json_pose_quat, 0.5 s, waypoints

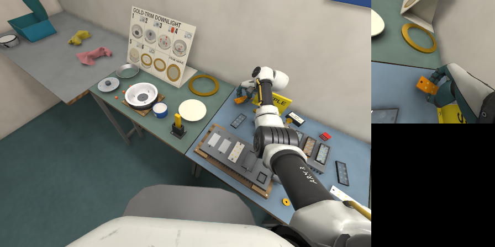R 669 -268 33, 0 -1 -100, 89 46 0, 30, tips 15 24 124, 24 68 126, 7 68 125, -9 41 58, -21 40 53. Base. Camera 76 1 645, 55 4 -83, 7 -100 0
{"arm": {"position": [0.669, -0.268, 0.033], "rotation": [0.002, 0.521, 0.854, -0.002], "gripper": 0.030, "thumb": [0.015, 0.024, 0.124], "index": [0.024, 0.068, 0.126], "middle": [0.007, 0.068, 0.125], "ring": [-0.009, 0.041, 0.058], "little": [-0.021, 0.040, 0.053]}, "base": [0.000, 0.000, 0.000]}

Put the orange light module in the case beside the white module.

{"arm": {"position": [0.638, -0.213, 0.076], "rotation": [-0.003, 0.307, 0.952, 0.000], "gripper": 0.015, "thumb": [0.015, 0.034, 0.122], "index": [0.023, 0.063, 0.124], "middle": [0.006, 0.063, 0.123], "ring": [-0.010, 0.043, 0.056], "little": [-0.021, 0.041, 0.052]}}
